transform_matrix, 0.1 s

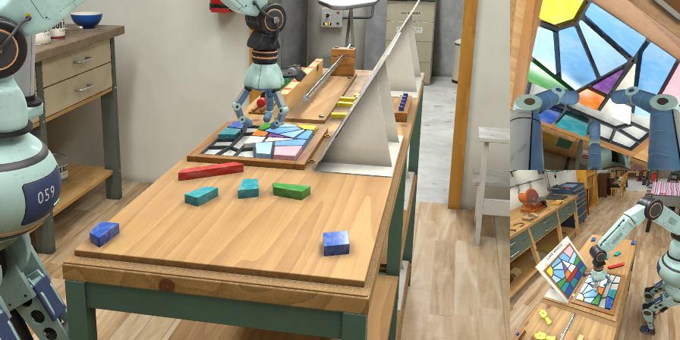R 426 405 60, -2 1 -100, -3 -100 -1, 51, tips 0 -33 135, 30 17 136, -29 17 136. Base. Camera 855 -1368 519, -23 93 -30, 97 25 0
matrix: 0.999 -0.032 -0.022 0.426 -0.032 -0.999 0.015 0.405 -0.023 -0.014 -1.000 0.060; gripper: 0.051; thumb: 0.000 -0.033 0.135; index: 0.030 0.017 0.136; middle: -0.029 0.017 0.136
base: 0.000 0.000 0.000

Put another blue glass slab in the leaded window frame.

matrix: 1.000 -0.021 -0.022 0.446 -0.021 -1.000 0.014 0.360 -0.022 -0.013 -1.000 0.060; gripper: 0.055; thumb: 0.000 -0.035 0.136; index: 0.032 0.018 0.138; middle: -0.031 0.018 0.137
